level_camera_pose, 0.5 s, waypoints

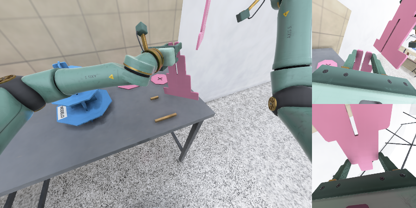R 172 -59 483, -88 -28 38, -38 -5 -92, 81. L 62 150 445, 53 0 85, 82 -22 -52, 43. Base. Head 0 46. Camera 465, 0 72 70, 100 0 0
R543485371412472538462495408081 L516537361553500585582478448043 B500500500 E500500

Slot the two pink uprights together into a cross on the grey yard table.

R540483373413466536462501408071 L530550366538503593593499462033
